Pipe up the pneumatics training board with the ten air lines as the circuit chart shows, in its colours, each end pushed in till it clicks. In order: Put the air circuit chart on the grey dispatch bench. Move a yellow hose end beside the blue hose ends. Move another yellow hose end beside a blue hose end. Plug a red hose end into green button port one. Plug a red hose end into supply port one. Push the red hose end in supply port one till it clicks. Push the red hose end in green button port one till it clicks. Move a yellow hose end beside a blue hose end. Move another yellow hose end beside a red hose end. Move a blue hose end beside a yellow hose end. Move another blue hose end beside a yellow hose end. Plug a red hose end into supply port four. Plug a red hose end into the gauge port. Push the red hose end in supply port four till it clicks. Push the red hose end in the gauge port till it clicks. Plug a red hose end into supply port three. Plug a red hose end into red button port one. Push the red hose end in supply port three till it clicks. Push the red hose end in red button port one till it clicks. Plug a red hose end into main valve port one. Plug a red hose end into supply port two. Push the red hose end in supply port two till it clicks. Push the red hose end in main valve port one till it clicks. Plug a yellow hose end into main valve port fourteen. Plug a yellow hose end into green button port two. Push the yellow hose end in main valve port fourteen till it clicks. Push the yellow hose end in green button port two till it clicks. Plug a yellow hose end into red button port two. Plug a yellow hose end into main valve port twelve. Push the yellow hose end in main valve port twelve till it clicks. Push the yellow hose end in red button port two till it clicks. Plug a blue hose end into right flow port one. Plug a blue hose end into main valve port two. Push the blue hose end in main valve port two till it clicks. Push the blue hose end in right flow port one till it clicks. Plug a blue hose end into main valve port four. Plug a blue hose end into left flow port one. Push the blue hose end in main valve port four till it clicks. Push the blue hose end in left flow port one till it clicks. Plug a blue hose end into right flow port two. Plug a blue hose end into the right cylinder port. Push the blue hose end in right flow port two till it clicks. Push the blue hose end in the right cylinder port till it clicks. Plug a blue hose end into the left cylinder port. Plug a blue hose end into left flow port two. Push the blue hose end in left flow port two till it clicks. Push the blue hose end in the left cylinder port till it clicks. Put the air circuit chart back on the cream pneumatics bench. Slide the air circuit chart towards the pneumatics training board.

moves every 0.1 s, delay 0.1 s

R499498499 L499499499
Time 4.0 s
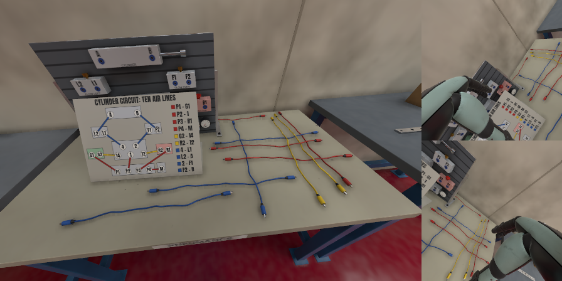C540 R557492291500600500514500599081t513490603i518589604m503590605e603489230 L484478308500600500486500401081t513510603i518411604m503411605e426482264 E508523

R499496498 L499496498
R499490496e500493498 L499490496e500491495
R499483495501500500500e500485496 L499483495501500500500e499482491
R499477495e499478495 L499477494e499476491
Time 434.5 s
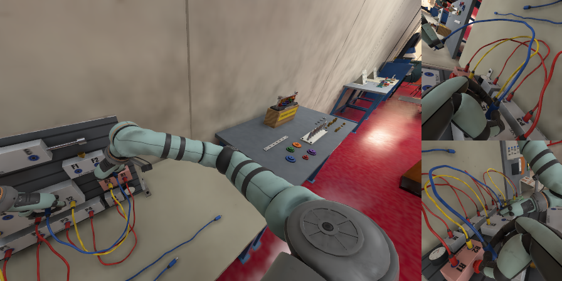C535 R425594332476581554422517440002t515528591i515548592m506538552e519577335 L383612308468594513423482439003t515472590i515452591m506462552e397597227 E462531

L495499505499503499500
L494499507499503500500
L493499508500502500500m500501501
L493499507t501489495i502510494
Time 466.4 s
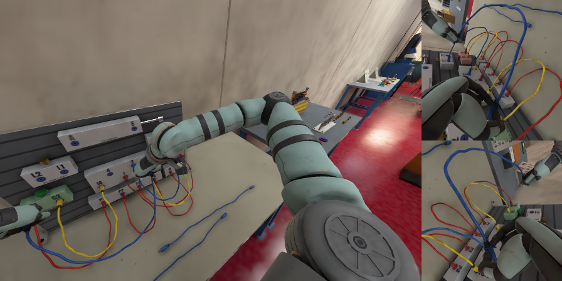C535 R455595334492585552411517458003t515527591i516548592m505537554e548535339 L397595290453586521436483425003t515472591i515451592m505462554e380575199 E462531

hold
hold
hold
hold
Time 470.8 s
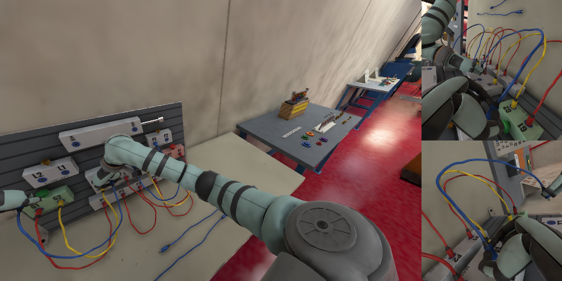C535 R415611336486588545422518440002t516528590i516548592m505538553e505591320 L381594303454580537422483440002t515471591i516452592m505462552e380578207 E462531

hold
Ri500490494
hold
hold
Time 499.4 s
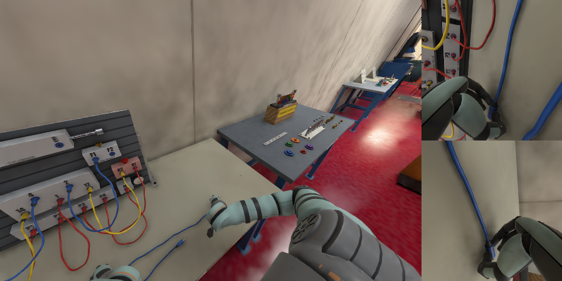C535 R521659345550582530449500586004t515527591i515550592m506537562e583601316 L421659274454582465561500420005t515474590i515449591m506463562e397585240 E462531

Rt500499499i500499499 Lt500497500i501504500
Rt500503498i500497497m500500499 Lt500501500i500501500
Rt501506497i501494496m500500497 Lt500498498i500503498m500500499
Rt501507497 Lt501494497i501506497m500500497
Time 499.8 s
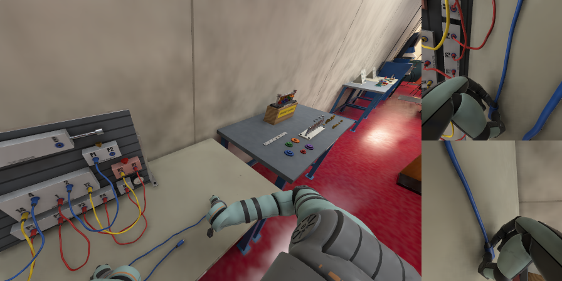C535 R521659345550582530449500586003t515526590i515548591m506537562e583601316 L420659274454582465561500420004t515474591i515451592m506463562e397585240 E462531

R499495499t501507497i501493497m500500497 L500496499t501493497i501506497
R498490499500499500500t501508497i501492497m500500497 L500491499t501495498i501505498m500500497
R494483499499496500500 L500482499t500497499i500503499m500500497
R489476499499493500500m500500497e498490510 L500475499
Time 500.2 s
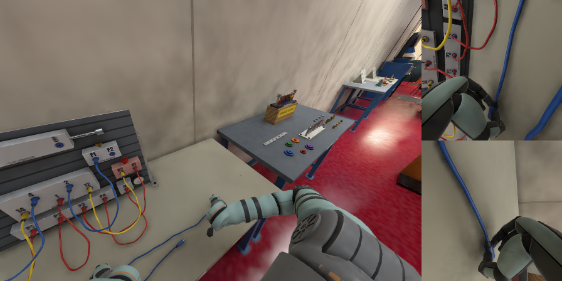C535 R521657345549582530448500585003t515527590i515548592m506537558e583600316 L421658273454582465561500420003t515473590i515451591m506463559e397584240 E462531

R480469499499489500500e494486515 L500468499m500500497
R473465499498485499500 L499462499t500496499i501504498
R469462499498482499500m500500498 L498458501500503500500t500495498i501505497m500500498
R467460499497480499500 L495456504499507500500i501506497m500500498
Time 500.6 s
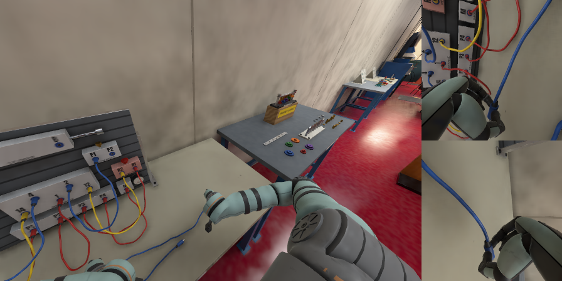C535 R511643345543582537432503573003t515527591i515548592m506537555e580593323 L420642274454582466560500420003t515473590i515451592m506463555e393571241 E462531

R466459499497479499500 L491457508499512499500t501494498i501507497e483478484
R466460499498480499500m500501499 L487459511498517498500t501493497i501507496m500499498
R466460499498480499500 L484461513498521498500
R466460500497480499500 L482462515498523498500t501492497i502508496
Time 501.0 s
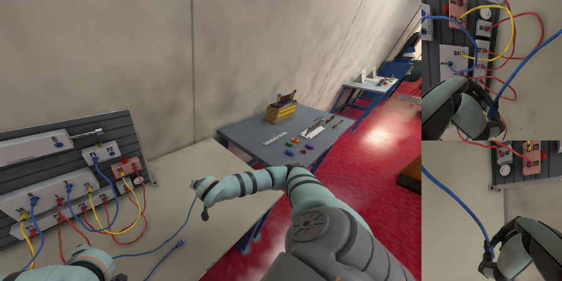C535 R497628345533583545415506552003t515527591i515548592m506537554e575586329 L417626277451583473545497411003t515472590i515452592m506463554e386564235 E462531

R466460500497480499500e481475516 L481462516498524498500
R467460500498480498500 L482462517498525498500
R467460500498480498500 L482462517497525498500
R467460500498480499500 L482462516497524498500
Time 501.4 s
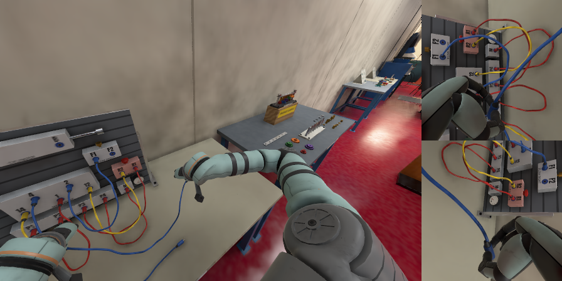C535 R480609346520584551402511519003t515527591i515548592m506538553e564574338 L408608287446584491505492400003t515472590i517452592m506462553e378553217 E462531

R467460500499480499500 L481462516497524498500
R467460500499479498500 L481462517497525499500
R467460501499480498500 L481462517497525499500
R468461501499480498500 L482462517497524499500
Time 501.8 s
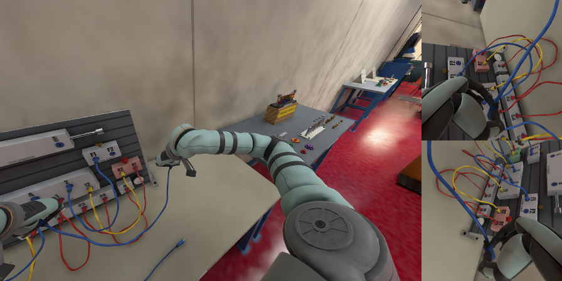C535 R465592347506585553402514488003t515527591i515548592m506538553e552566342 L400591295447585506468487406003t515472590i517452592m506462553e377544208 E462531

R470463500499481498500 L483464516498522500500
R474468500500484498500 L485469513498520500500
R481476500500488499500 L490477509498515501500
R488484500500492500500 L494484506499510501500
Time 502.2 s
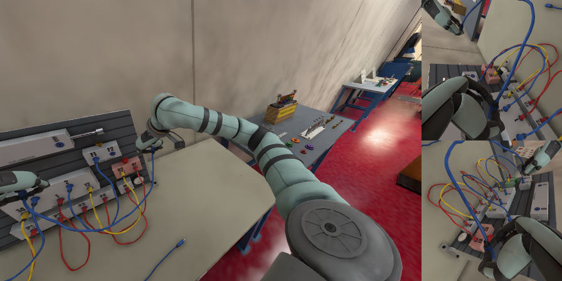C535 R453579347496585552408517465003t515527591i515548592m506538553e543560343 L394578301451585518443484420003t515472590i517452592m506462553e377541207 E462531

R495491500 L498491503
R500496499
Lt502494498i500507496
Lt501496499i499505497
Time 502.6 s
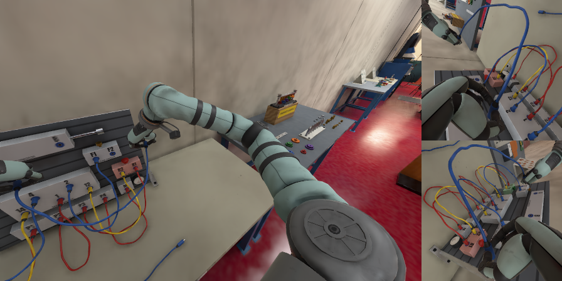C535 R449575347493585552411518458003t515527591i515548592m506538553e539558343 L392574303452585522436483425003t515472590i517452592m506462553e378540208 E462531

Lt501497499i499504498
L500499499m500500501
R502499500
Lm500500502
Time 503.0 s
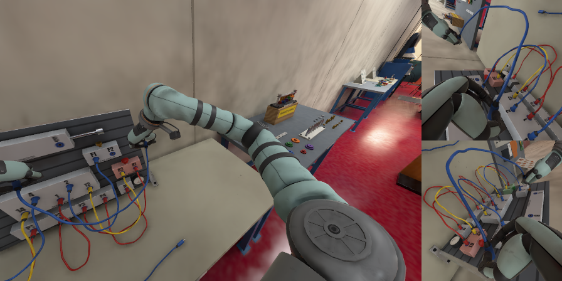C535 R449575347493585552411517458003t515527591i515548592m506538553e539558343 L392574303452585521436483425003t515473591i515452592m506462553e378540208 E462531

hold
hold
Le499510503
Le498528508
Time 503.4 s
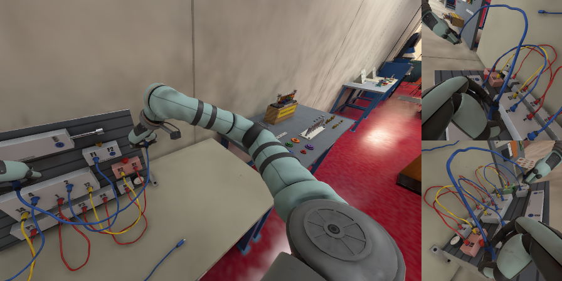C535 R449575347493585552411517458003t515527591i515548592m506538553e539558343 L392574303452585521436483425003t516473591i515452592m506462555e378540208 E462531

R501499499 Le499542513
L501499499e502547516
Lt501495498i501505497m500500499e506548519
Lt500494498i501506497e511548523
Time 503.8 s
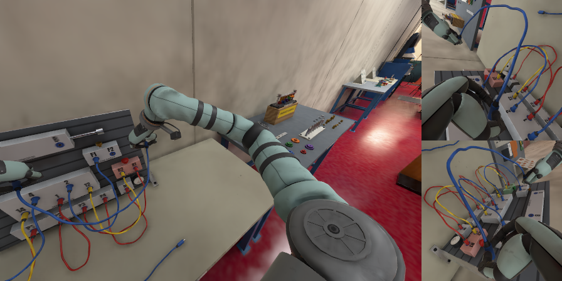C535 R449575347493585552411517458003t515527591i515548592m506538553e540558343 L392574303453585522436483425003t516473591i515452592m506462555e377556212 E462531

Lt500493497e516547526
Li501507496m500500499e522544529
Lt501492497i502508496e527541532
Le531536534
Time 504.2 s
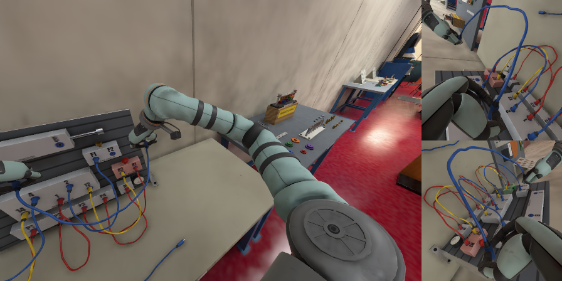C535 R449575347493585552411517458003t515527591i515548592m506538553e540558343 L392574303453586522436484425003t515472591i515452591m506462553e387581226 E462531

Lm500500499e535531535
Lt501492496e538524535
L502498500e539517533
Le534511529
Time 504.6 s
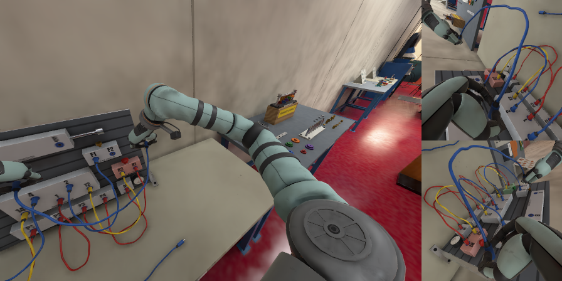C535 R449575347493585552411518458003t515527591i515548592m506538553e540558342 L392575303453586522436484425003t516472591i517452592m506462553e398590236 E462531

Le521505518
hold
Lt501493497i500506496
Lt500496498i499504497
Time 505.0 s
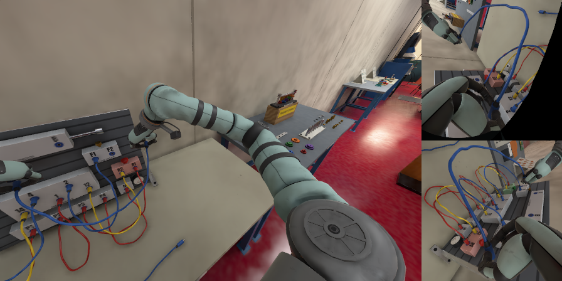C535 R449575347493585552411517458003t515527591i515548592m506538553e539558342 L392574303452585521436483425003t516472591i517452592m506462552e407593243 E462531

Lt500497498i499503498m500500501
R499499498500499500500t500511494i502489492 L500498499t500495498i500505498
R494500496500498500500t502517490i504484488 L499498500500501500500t501491496i502508496
R486502494499496499500t502519489i504482486 L498498501500503501500t501490496
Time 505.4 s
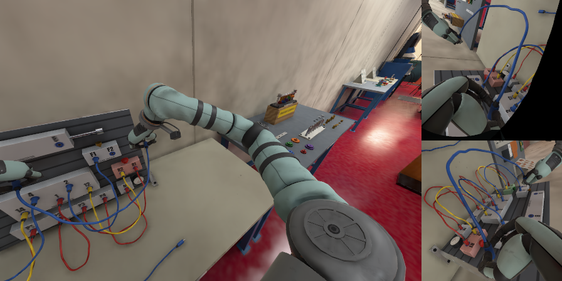C535 R448575347492585552411517457002t514528590i518548592m506538553e538559342 L391574304452585521436483425003t516472591i516452591m506462553e407593244 E462531

R476504491499494499500t503519489i502481486 L497498503501504501500i502509495e504499504
R469506488500493500500 L495499504502504501500
R464508485500491500500m500500499 L494499504502505502500m500500499e506499506
R462508487499491500500 L494498505501505502500e504498505
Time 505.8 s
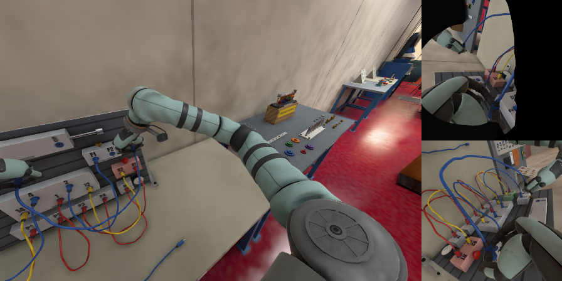C535 R435578342488586549417518447002t514527590i515547592m506538553e526561340 L389575306452584526431483430003t516472591i518452592m506462553e409593245 E462531

R464508493499492500500 L493498505501505502500e504497505
R469510500500493500500 L494498505502506501500e504497505
R476513507500495501500 L495498505502506501500e503497504
R484515510500497501500 L495499505502505502500e501497503
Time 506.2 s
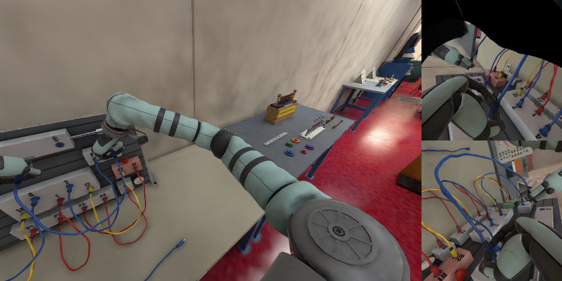C535 R422583342484587547423518439002t515528590i515547592m506538552e515562336 L387575309453583531426483435003t516472591i518452592m506462553e410592247 E462531

R492518508 L495499505502505502500e499497502
R497518504 L496498504501504502500e498497501
R500513501 L498498502501503501500e497497499
R501507499 L499498500e497498498
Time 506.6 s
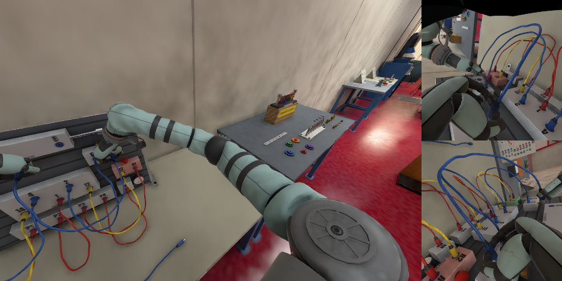C535 R418591345483587546424518438002t515528590i515547592m506538552e512567334 L384575312454581537422483440003t516472591i518452592m506462552e408590246 E462531

R501503498 L500498499
hold
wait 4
L502498498
hold
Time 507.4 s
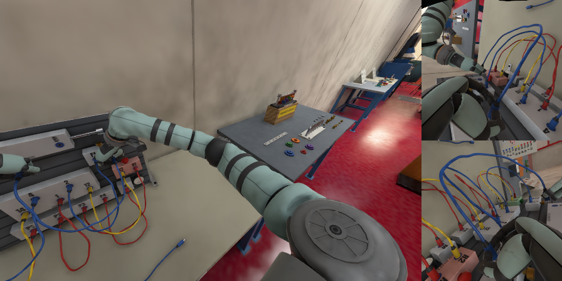C535 R418593345482587546423518438002t515528590i515547592m506538552e512568334 L384575312454581537422483440003t516472591i518452592m506462552e408590246 E462531

Lt502491496
hold
hold
hold
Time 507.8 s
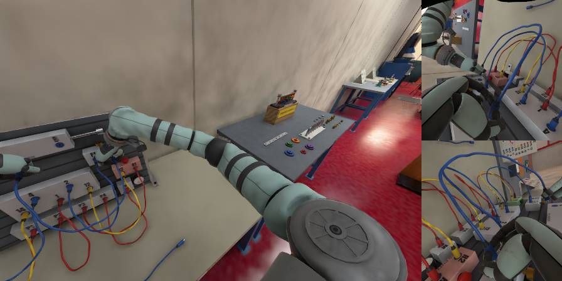C535 R418593345482587546423518438002t515528590i515547592m506538552e512568334 L384575312454581537422483440003t516472591i518452592m506462552e408590246 E462531

R499498502496501497500
R497498505493502495500
R495499507491503493500
R494499508491504493500
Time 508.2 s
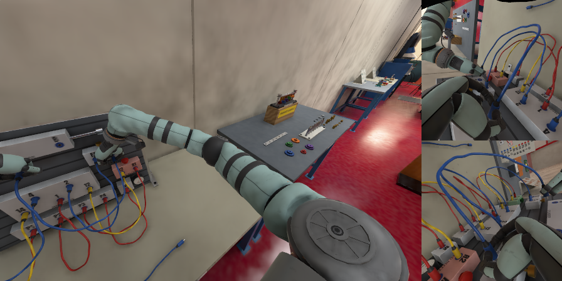C535 R417593347488591540423517438002t515528590i515547592m506538552e506565331 L384575312454581537422483440003t516472591i518452592m506462552e408590246 E462531

R495499507495503496500
R496499506498501498500
R498498505
R499498505
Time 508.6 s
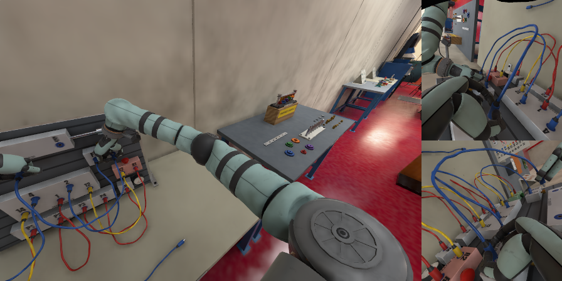C535 R415593350495594533422517439002t515528590i516547592m506538552e501561328 L384575312454581537422483440003t516472591i518452592m506462552e408590246 E462531

R499498506 L501498499
R499498506
hold
hold
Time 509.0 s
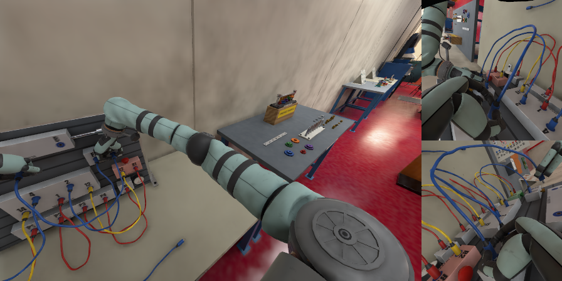C535 R414593352495594533423517439002t516528590i516547592m506538552e498560328 L384575312454581537422483440003t516472591i518452592m506462552e408590247 E462531

hold
hold
R501498502t500514493i503485490
R501498501t500505498i501494497
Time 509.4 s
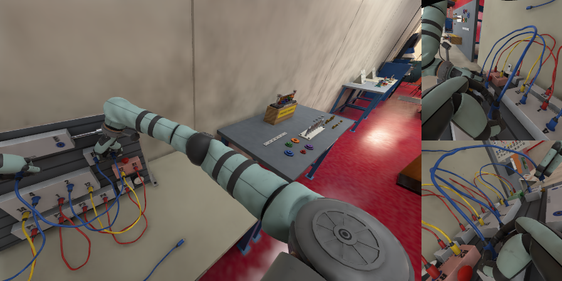C535 R414593352495594533423517439002t516528590i516547592m506538552e498560328 L384575312454581537422483440003t516472591i518452592m506462552e408590247 E462531

R501498500t500499500i500501500
Rt500499500
R502499500t500498500i500502500
R502499499501500501500t500498500i500502500
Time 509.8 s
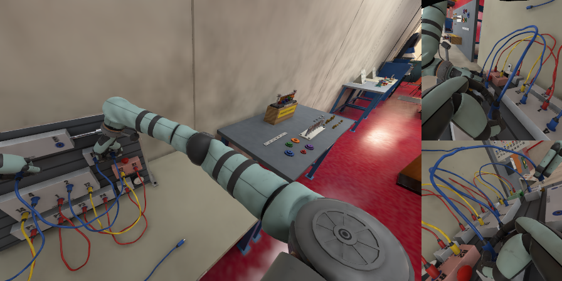C535 R414593351495594533422517439005t517526590i516549592m506538552e499560327 L384575312454581537422483440003t516472591i518452592m506462552e408590246 E462531

R504498497502500506500t499494500i499507500m500500502
R506498495503500511500t498494500i498508499m500499505
R508498494505499516500t498497500i499505499m500499507
R510499493506499520500t499501500m500499506
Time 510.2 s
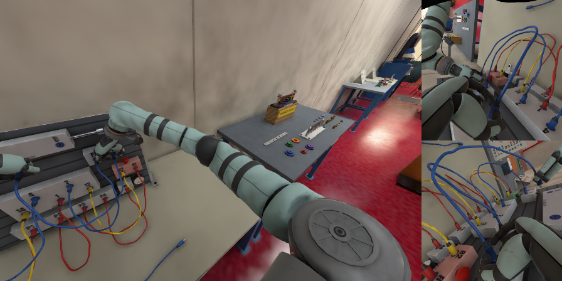C535 R415593350481590538421509440013t515521590i514556592m506537557e509568332 L384575312454581537422483440003t516472591i518452592m506462552e408590246 E462531

R509499493505499518500m499500505
R506498495504499513500
R502499497502499507500
Rm500500501 Lt503490496
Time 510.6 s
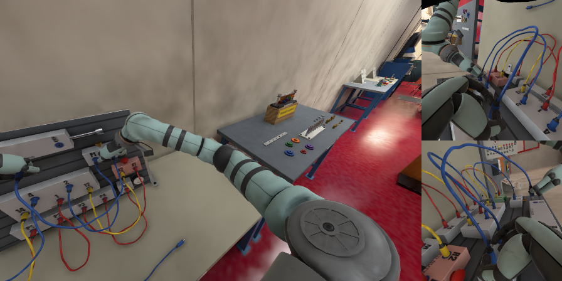C535 R417592348463582544421497439012t515522590i514556591m505536561e518576335 L384575312454581537422483440003t516472591i518452592m506462552e407590246 E462531

R500499498
hold
hold
hold
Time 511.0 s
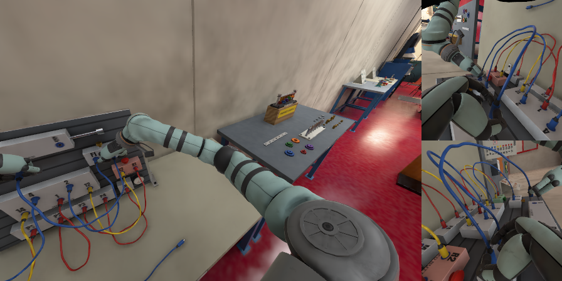C535 R417593348463582543421496439011t515523590i514556591m505536562e519577335 L384575312454581537422483440002t518472591i518452592m506462552e408590246 E462531

hold
R501498498t500504500i501495500
R500498497
R500499497501500500500t500504500
Ri500495500
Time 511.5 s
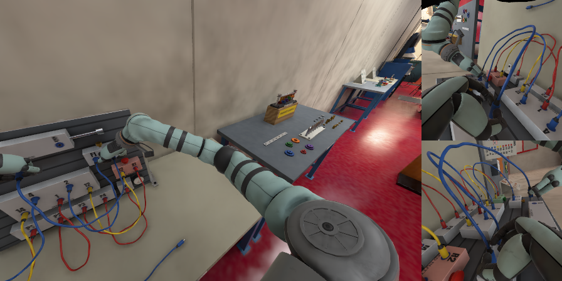C535 R416593347463582543421496439006t515526590i515552592m505536562e519577334 L384575312454581537422483440002t518472591i518452592m506462552e408590246 E462531

R500498499t500502500i500495500
R500498500i500495500 Lt500491495i500510494
R500498501t500502500i501495500
R499498501t500503500i501495500
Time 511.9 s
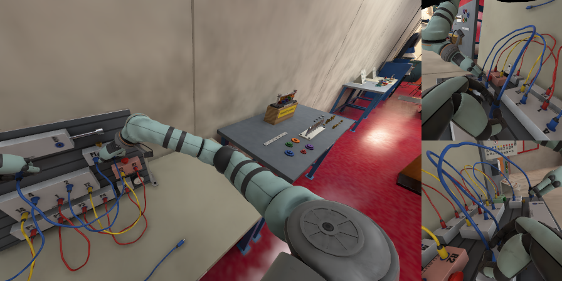C535 R416593347463582544421497439001t515528590i515547592m505536562e518577334 L384575312454581537422483440002t518472591i518452592m506462552e408590246 E462531

R499498500t500501500i500499500
R499497501t499502499i500498498
R499497502t500505497i501495496m500500498
R499497502t500507496i501493495m500500497
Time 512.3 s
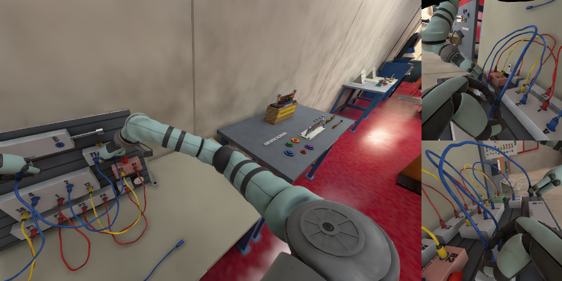C535 R415592348463582544421497439001t516528590i516546592m505536562e517576335 L384575312454581537422483440002t518472591i519452592m506462552e407590247 E462531

Ri501493496
Rt499508496i501492496m500500497
hold
hold
R499500502m500500497
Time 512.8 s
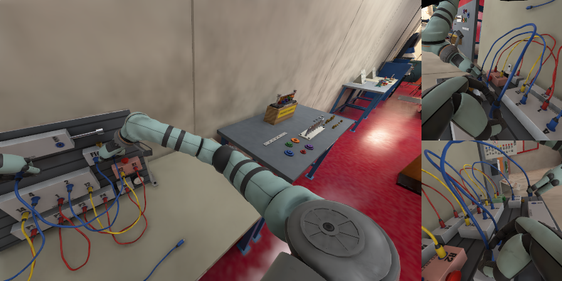C535 R415592348463582544421497439001t516528590i516546591m505536558e517576335 L384575312454581537422483440002t518472591i519452592m506462552e407590247 E462531

R499500503
R498500505
R497500507m500500498
R496500508
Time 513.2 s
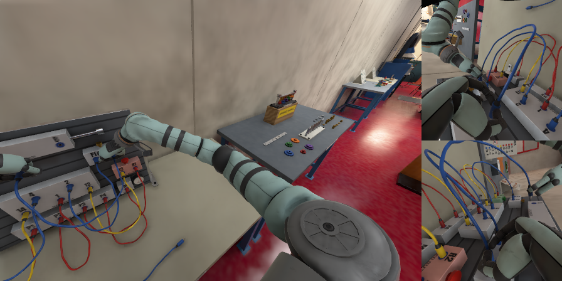C535 R415592349462582544421497439001t516527590i516545590m505537555e516576335 L383575312454581537422483440002t518472591i519452592m506462552e407590247 E462531

R495500509i501494498m500501498
R496501507
hold
hold
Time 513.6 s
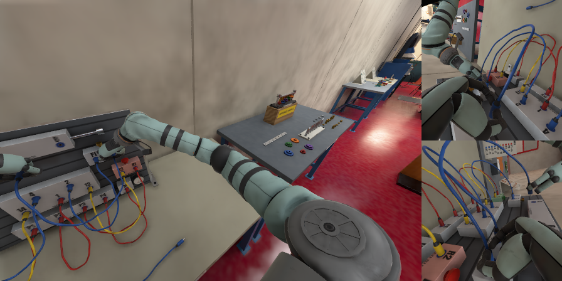C535 R414592350462582544421497439002t517527590i516545590m505537553e515576335 L383575313454581537422483440002t518472591i519452592m506462552e407590248 E462531

hold
R499500505t499505498i501497499
R500500503t500499500i500499500
R500499501i500501500
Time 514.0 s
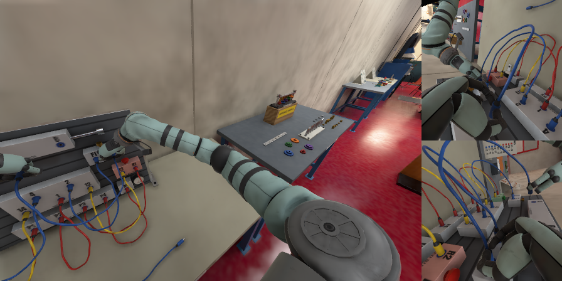C535 R414592350462582544421497439002t518527590i516545590m505537553e516576335 L383575313454581537422483440002t518472591i519452592m506462552e407590248 E462531

R501499499t500498500i500502500
Rt499497500i499503500
R502498498t499496500i499504501
R502497497t498496500i498510502m500499503
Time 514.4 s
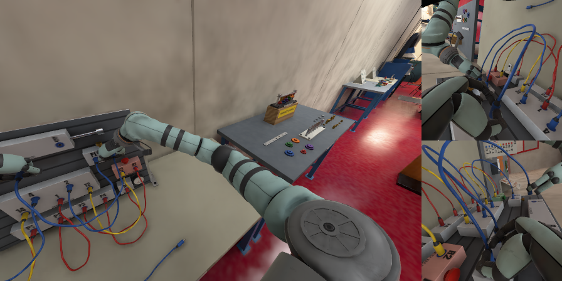C535 R414592349463582544421497439004t518525590i516546589m505537553e517575334 L384575312454581537422483440002t518472591i519452592m506462552e408590246 E462531

R502495497t498498500i498510502m500499506
R503489495i499506501m500499506
R505484494m500500505
R505485494t499501501m500500504
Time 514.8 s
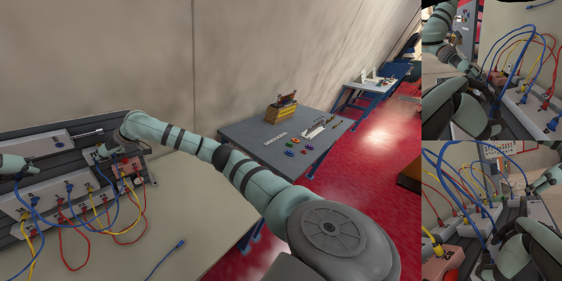C535 R415589348463582544421497439011t515522590i514556591m505536559e518574335 L384575312454581537422483440002t518472591i519452592m506462552e408590246 E462531

R504488495i500500501
R502493497t499501500
hold
hold
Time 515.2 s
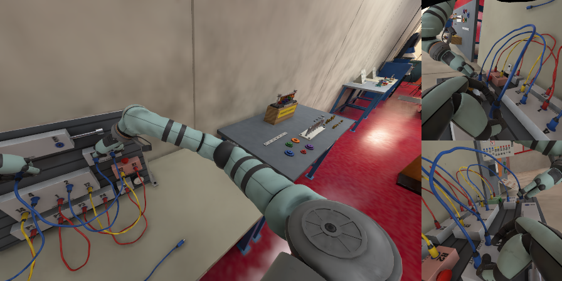C535 R416585346463582544421497439010t515523591i514556592m505536562e518572336 L384575312454581537422483440002t518472591i519452592m506462552e408590246 E462531

R504494499500500499500t500498500i500501500
R509488500501500498500 L502498499e495499497
R514480501502500497500 L505497500e493498496
R519473501503500496500 L509496501499500500500e495497498
